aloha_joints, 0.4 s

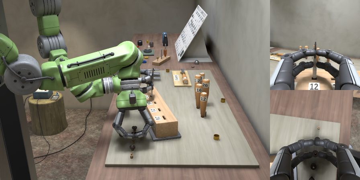R joints -24 -27 49 76 109 130 -38, 401 -166 38, 7 -40 -91, -98 -18 0, 0, tips 18 -9 130, 18 4 130, -18 15 131, -18 -14 130. L joints -53 -27 16 88 58 81 -8, 457 84 140, 97 24 6, 24 -97 1, 0, tips 18 9 129, 18 -5 129, -18 -11 131, -18 11 131. Torso joints 802. Base. Camera 472 -992 535, -7 92 -38, 100 6 -3
[-0.920, -0.468, 0.286, 1.532, 1.009, 1.412, -0.133, 0.00, 0.018, 0.009, 0.129, 0.018, -0.005, 0.129, -0.018, -0.011, 0.131, -0.018, 0.011, 0.131, -0.410, -0.467, 0.864, 1.326, 1.905, 2.267, -0.666, 0.00, 0.018, -0.009, 0.130, 0.018, 0.004, 0.130, -0.018, 0.015, 0.131, -0.018, -0.014, 0.130, 0.802, 0.000, 0.000, 0.000]

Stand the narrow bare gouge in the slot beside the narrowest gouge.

[-0.921, -0.451, 0.272, 1.502, 0.999, 1.419, -0.107, 0.00, 0.018, 0.009, 0.130, 0.018, -0.005, 0.129, -0.018, -0.007, 0.129, -0.018, 0.007, 0.129, -0.410, -0.467, 0.864, 1.326, 1.905, 2.266, -0.666, 0.00, 0.018, -0.007, 0.130, 0.018, 0.002, 0.128, -0.018, 0.011, 0.129, -0.018, -0.011, 0.129, 0.802, 0.000, 0.000, 0.000]
